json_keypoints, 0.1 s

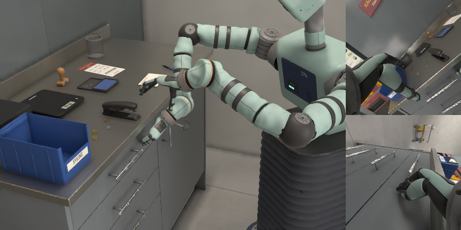R 629 -235 32, 53 -52 -67, 70 72 0, 0, tips 11 37 102, 19 41 105, 3 42 105. L 637 -29 303, 33 -32 -89, -64 62 -46, 81, tips 13 10 103, 18 -89 104, 3 -90 106. Camera 1028 1102 889, -32 -82 -47, -92 38 -4
{"right": {"points": [565.8, -172.2, 112.8, 622.4, -241.7, 32.4, 636.3, -227.4, 32.3], "thumb": [10.9, 36.9, 102.3], "index": [19.1, 41.2, 105.3], "middle": [3.2, 41.7, 104.8]}, "left": {"points": [597.8, 8.9, 410.2, 605.0, 1.9, 280.5, 669.4, -60.2, 326.5], "thumb": [12.5, 10.4, 102.9], "index": [17.6, -89.0, 104.3], "middle": [3.0, -89.7, 105.7]}}

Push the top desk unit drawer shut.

{"right": {"points": [568.7, -175.0, 112.9, 625.3, -244.8, 32.7, 639.3, -230.5, 32.6], "thumb": [11.9, 38.2, 101.8], "index": [18.5, 40.1, 104.6], "middle": [3.4, 41.8, 105.4]}, "left": {"points": [597.7, 9.6, 410.3, 605.0, 2.4, 280.6, 669.4, -59.6, 326.6], "index": [17.6, -89.2, 104.2], "middle": [2.9, -89.4, 106.0]}}
